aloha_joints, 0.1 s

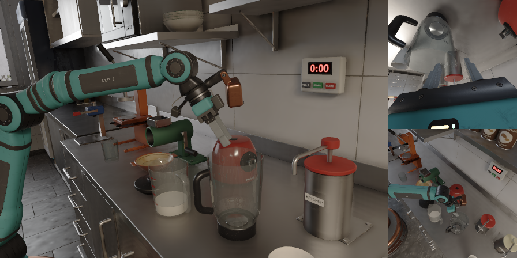R joints 47 18 66 -1 66 -4, 655 -649 233, 33 -38 -86, 69 72 -5, 55. Camera 185 -1214 451, 53 81 -25, 83 -56 -6
[0.827, 0.308, 1.148, -0.015, 1.152, -0.071, 0.50]

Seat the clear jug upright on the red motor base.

[0.826, 0.311, 1.150, -0.015, 1.147, -0.071, 0.50]
